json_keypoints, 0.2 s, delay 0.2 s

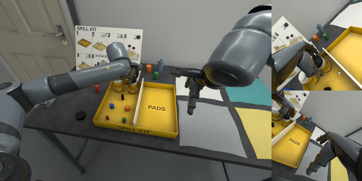R 465 -60 214, 0 0 -100, 100 0 0, 96, tips 17 -13 122, 29 106 123, 6 107 125, -18 107 121. L 637 200 94, 1 0 -100, -100 4 -1, 61, tips 16 -8 123, 27 -85 125, 6 -86 124, -16 -85 121. Base. Head 17 43. Camera 129 25 521, 69 22 -69, 30 -95 0
{"right": {"points": [464.8, -60.0, 334.1, 406.8, -60.1, 214.1, 522.8, -60.1, 214.0], "thumb": [16.8, -12.7, 121.9], "index": [29.1, 105.9, 123.5], "middle": [5.6, 107.0, 124.6], "ring": [-18.0, 106.8, 121.1]}, "left": {"points": [636.6, 200.4, 214.1, 596.8, 201.5, 93.9, 677.7, 198.0, 94.3], "thumb": [16.5, -8.0, 123.5], "index": [27.1, -85.3, 124.6], "middle": [5.6, -85.7, 124.5], "ring": [-16.0, -84.9, 121.0]}, "base": [0.0, 0.0, 0.000], "head": [0.301, 0.757]}

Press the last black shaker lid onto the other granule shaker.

{"right": {"points": [464.8, -60.1, 334.0, 406.8, -60.2, 214.0, 522.8, -60.1, 214.0]}, "left": {"points": [629.2, 206.4, 258.2, 589.6, 208.1, 138.0, 670.2, 203.2, 138.5], "thumb": [16.7, -8.1, 123.5], "index": [26.6, -85.2, 124.7], "middle": [5.6, -85.9, 124.5], "ring": [-15.7, -85.1, 120.9]}}
